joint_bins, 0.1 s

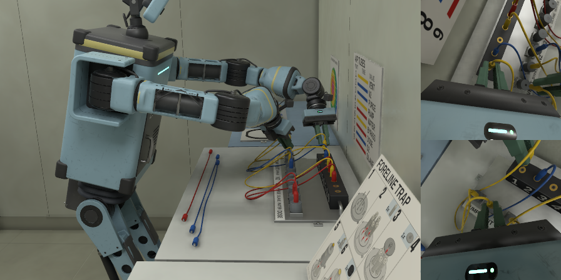R joints 94 6 -95 85 55 -53 43, 523 131 90, 41 45 -80, 73 -69 -1, 12. L joints 96 26 -93 53 120 -59 -64, 647 139 97, 12 -59 -80, -98 -19 -1, 12. Torso joints 486. Base. Camera 461 -1527 570, -12 96 -26, 99 11 -5

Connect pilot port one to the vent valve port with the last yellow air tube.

127 128 128 128 126 129 128 1 129 127 125 127 131 130 126 1 127 128 128 128
